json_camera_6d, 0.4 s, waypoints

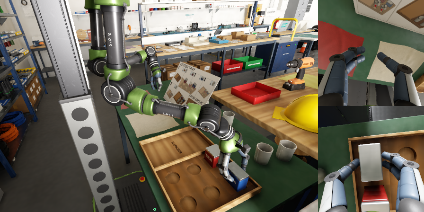R 279 243 619, 20 97 10, -92 22 -32, 48, tips 0 -33 145, 12 33 146, -12 33 147. L -16 -122 1178, 5 88 48, 55 37 -74, 27, tips 0 23 146, 12 -21 147, -12 -21 147. Base. Camera 579, -4 -88 -47
{"right": {"position": [0.279, 0.243, 0.619], "rotation": [0.336, 0.026, -0.942, -0.920, 0.223, -0.322], "gripper": 0.048, "thumb": [0.000, -0.033, 0.145], "index": [0.012, 0.033, 0.146], "middle": [-0.012, 0.033, 0.147]}, "left": {"position": [-0.016, -0.122, 1.178], "rotation": [0.831, -0.298, 0.470, 0.554, 0.374, -0.744], "gripper": 0.027, "thumb": [0.000, 0.023, 0.146], "index": [0.012, -0.021, 0.147], "middle": [-0.012, -0.021, 0.147]}, "base": [0.000, 0.000, 0.000]}

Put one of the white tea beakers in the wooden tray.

{"right": {"position": [0.279, 0.242, 0.619], "rotation": [0.336, 0.026, -0.942, -0.920, 0.223, -0.322], "gripper": 0.059, "thumb": [0.000, -0.039, 0.146], "index": [0.012, 0.038, 0.146], "middle": [-0.012, 0.037, 0.147]}, "left": {"position": [-0.016, -0.122, 1.178], "rotation": [0.836, -0.292, 0.464, 0.547, 0.382, -0.745], "gripper": 0.028, "thumb": [0.000, 0.023, 0.146], "index": [0.012, -0.022, 0.147], "middle": [-0.012, -0.022, 0.147]}, "base": [0.000, 0.000, 0.000]}
